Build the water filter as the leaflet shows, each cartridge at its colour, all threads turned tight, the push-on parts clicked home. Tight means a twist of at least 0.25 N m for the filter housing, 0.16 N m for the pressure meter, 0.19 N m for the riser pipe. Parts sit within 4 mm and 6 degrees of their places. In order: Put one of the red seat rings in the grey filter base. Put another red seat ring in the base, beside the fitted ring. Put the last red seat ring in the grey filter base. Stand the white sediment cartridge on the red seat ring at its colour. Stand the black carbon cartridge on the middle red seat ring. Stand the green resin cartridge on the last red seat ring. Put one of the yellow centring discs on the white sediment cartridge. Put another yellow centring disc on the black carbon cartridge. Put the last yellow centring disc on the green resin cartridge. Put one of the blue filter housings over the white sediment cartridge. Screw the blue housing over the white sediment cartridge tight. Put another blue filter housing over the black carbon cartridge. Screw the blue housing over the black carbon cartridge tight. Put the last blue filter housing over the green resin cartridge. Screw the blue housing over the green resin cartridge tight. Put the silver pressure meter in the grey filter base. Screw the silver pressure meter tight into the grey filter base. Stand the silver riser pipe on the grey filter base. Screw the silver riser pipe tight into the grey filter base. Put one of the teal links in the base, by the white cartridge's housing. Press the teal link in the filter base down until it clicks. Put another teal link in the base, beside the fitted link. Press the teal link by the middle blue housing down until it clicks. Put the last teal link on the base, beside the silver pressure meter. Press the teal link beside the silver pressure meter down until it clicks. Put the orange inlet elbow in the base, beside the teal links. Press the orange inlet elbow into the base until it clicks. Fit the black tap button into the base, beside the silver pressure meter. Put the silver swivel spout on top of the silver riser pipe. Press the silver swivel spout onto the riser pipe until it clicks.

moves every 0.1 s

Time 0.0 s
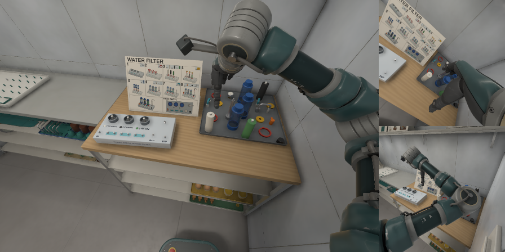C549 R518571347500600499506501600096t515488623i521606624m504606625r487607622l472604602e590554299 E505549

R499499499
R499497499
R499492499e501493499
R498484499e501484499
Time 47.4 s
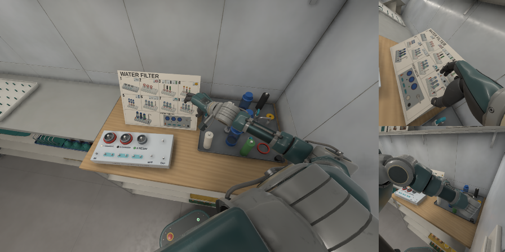C555 R500638371469587539442450564072t515503624i524590625m507590625r490541566l478539560e594602286 E473556

R538496497497524509500
R538496495496524508500
R537496493495524508500
R536496491495524507500
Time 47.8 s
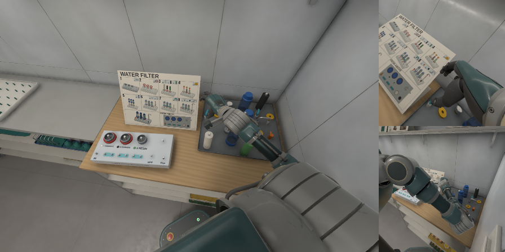C555 R516636371472585544472449581072t515503624i524590625m507590625r490541566l478539560e591613267 E473556

R535496489495524507500
R535496487494524507500
R535496485493524506500
R535496484493524506500
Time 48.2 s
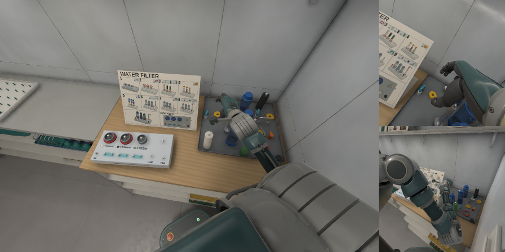C555 R534634366480587545509456589072t515503624i524590625m507590625r490541566l478539560e583621253 E473556

R535496483493524506500
R535496481492524505500
R535497480491524504500e483509490
R536497480490525504500e486507496
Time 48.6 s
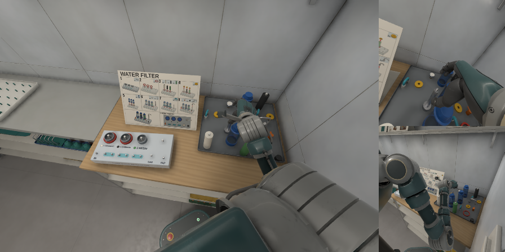C555 R550632359489590541541466585072t515503624i524590625m507590625r490541566l478539560e575626246 E473556

R538498481489525504500
R539498480489525503500
R540499479489524503500
R543501478488524503500
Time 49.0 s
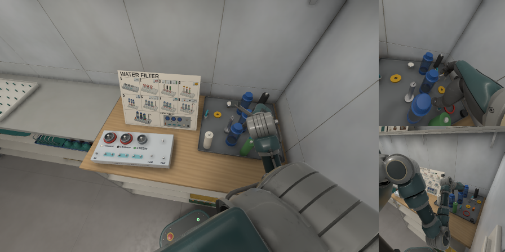C555 R567632351497595531569480569072t515503624i524590625m507590625r490541566l478539560e571628246 E473556

R546504477487524503500e500501512
R548508477486523502500e504499510
R547514477487521502500e505498506
R541522480488514501500
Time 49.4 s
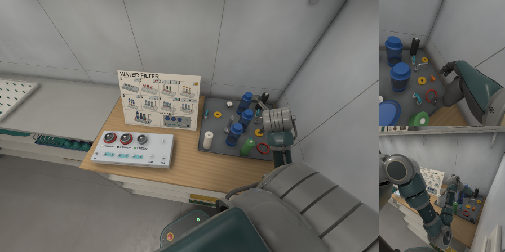C555 R587636341501599515588492547072t515503624i524590625m507590625r490541566l478539560e571628248 E473556

R532532483489506501500
R519542490491501501500
R507550496493500501500
R500555500494500501500e493503495
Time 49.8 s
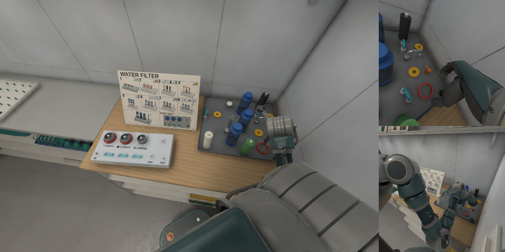C555 R595653338500600503589498546072t515503624i524590625m507590625r490541566l478539560e571628245 E473556

R498555501496500501500e493503496
R499545500498500500500
R498531499499500500500
R498515499
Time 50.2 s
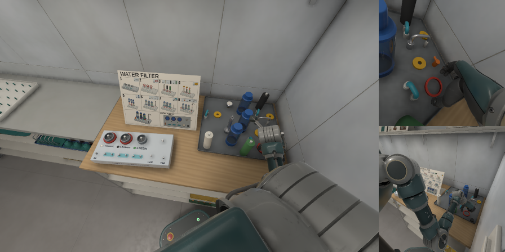C555 R594669338500600499589501546072t515503624i524590625m507590625r490541566l478539560e568629243 E473556

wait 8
R499500500
hold
hold
R500499500
hold
hold
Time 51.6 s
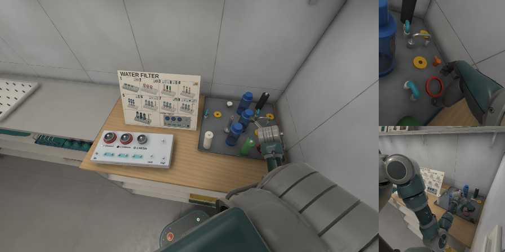C555 R594670338500600499589501546072t515503624i524590625m507590625r490541566l478539560e568629243 E473556

R498504500501500500500
R498508501
R498512500
R499512500
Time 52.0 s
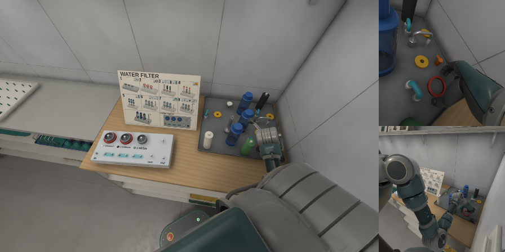C555 R594673338500600500589500546072t515503624i524590625m507590625r490541566l478539560e567629243 E473556

R499512499
R499510500
R499506499
hold
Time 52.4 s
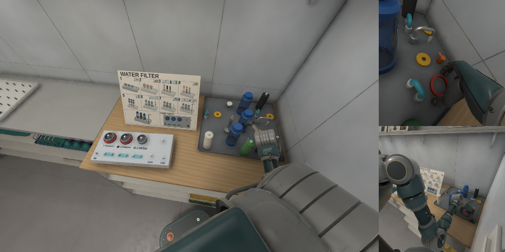C555 R594677338500600500589500546072t515503624i524590625m507590625r490541566l478539560e566630243 E473556

R499501499
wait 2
Rt500506500i500493500m500494500
Rt500512500i500488500m500489500
Rt500513500i500489500m500488500
Rt500505500i500499500m500499500
